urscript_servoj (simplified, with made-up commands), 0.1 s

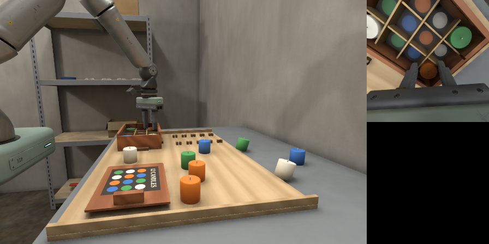R joints -33 34 -2 107 1 40 -15, 467 259 863, 0 0 -100, -71 71 0, 41. Torso joints 496. Base. Camera 472 -553 1013, 16 97 -16, 99 -17 -1
servoj([-0.5715, 0.5912, -0.0326, 1.8646, 0.0255, 0.6926, -0.2614])
rq_move(160)
set_torso([0.496])
set_base([0.000, 0.000, 0.0000])

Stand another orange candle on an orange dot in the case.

servoj([-0.5715, 0.5777, -0.0326, 1.8632, 0.0245, 0.7073, -0.2607])
